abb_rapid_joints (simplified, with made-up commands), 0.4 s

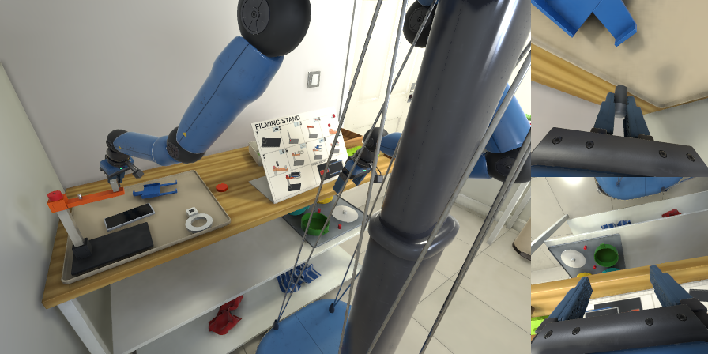R joints -6 -49 137 -2 -68 6, 227 -208 42, 35 0 -94, 0 100 0, 94. L joints 28 38 50 0 -53 0, 691 544 64, 50 27 -82, -47 88 1, 19. Torso joints 780. Base. Camera -307 461 538, 75 -44 -50, -51 -86 -1
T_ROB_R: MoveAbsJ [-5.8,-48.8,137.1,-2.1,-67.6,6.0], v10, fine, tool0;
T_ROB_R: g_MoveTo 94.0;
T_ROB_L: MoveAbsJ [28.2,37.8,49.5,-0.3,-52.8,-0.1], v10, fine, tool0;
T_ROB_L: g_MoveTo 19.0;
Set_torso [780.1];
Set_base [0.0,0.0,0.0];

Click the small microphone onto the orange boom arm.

T_ROB_L: MoveAbsJ [33.7,32.3,67.2,-1.4,-68.1,1.8], v300, fine, tool0;
T_ROB_L: g_MoveTo 0.3;
Set_base [0.0,-0.1,0.0];
